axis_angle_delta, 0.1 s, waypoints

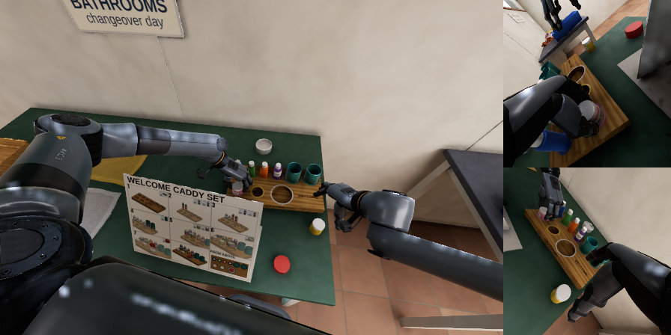R 461 -132 165, 1 1 -100, 84 54 1, 96, tips 17 -13 122, 29 106 123, 6 107 125, -13 40 67. L 523 193 54, -2 -1 -100, -13 99 -1, 38, tips 17 -17 124, 26 -72 125, 6 -71 124, -14 -43 56. Base. Head 16 52. Camera 122 21 736, 59 17 -79, 28 -96 0

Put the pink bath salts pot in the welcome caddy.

right position: 0.0 0.0 0.0; rotation: -0.08 -0.18 0.98 0.2; thumb: 0.0 0.0 0.0; index: 0.0 0.0 0.0; middle: 0.0 0.0 0.0; ring: 0.0 0.0 0.1
left position: 0.0 0.0 0.1; gripper: 4.3; thumb: 0.0 0.2 0.0; index: 0.0 -0.4 0.0; middle: 0.0 -0.4 0.0; ring: 0.0 0.0 0.0
base: 0.0 0.0 0.0
head: 0.2 -0.1
